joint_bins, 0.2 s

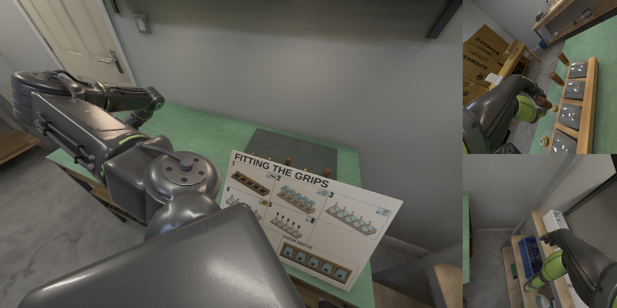R joints 124 40 -81 88 -93 97 -132, 505 -189 505, 0 0 -100, 100 0 0, 96, tips 15 -12 123, 21 106 124, 4 106 125, -13 107 122, -28 104 102. L joints 72 129 -105 86 70 -98 131, -118 700 152, -21 -7 -97, 97 -11 -21, 11, tips 14 -33 125, 24 -61 126, 6 -56 124, -10 -43 56, -22 -42 51. Torso joints 445. Base. Head 66 46. Camera 53 76 615, 28 63 -72, 91 -41 0

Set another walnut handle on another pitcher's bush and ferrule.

128 128 128 128 128 128 128 255 128 128 128 128 128 128 128 128 128 128 128 128 128 128 128 129 126 125 127 128 130 130 0 128 128 128 128 128 128 128 128 128 128 128 128 128 128 128 128 128 128 128 128 128
